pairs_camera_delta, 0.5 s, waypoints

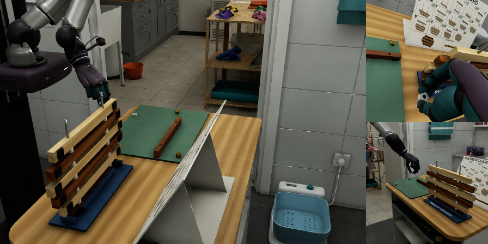R -273 -68 1279, 8 86 51, 66 33 -67, 9, tips 15 33 124, 24 56 125, 7 58 125, -10 43 56, -22 42 51. Base. Camera 689, 0 -90 -44

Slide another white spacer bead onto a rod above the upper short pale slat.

position x=-32 y=+11 z=-207 rotation rx=+0.1 ry=+1.7 rz=+0.7 grip=-9 thumb thumb_x=+1 thumb_y=+8 thumb_z=-3 index index_x=-1 index_y=-5 index_z=-2 middle middle_x=-1 middle_y=-4 middle_z=-1 ring ring_x=+0 ring_y=+0 ring_z=+0 little little_x=+1 little_y=+0 little_z=+0 | base forward=+0 left=+0 turn_left=+0.0
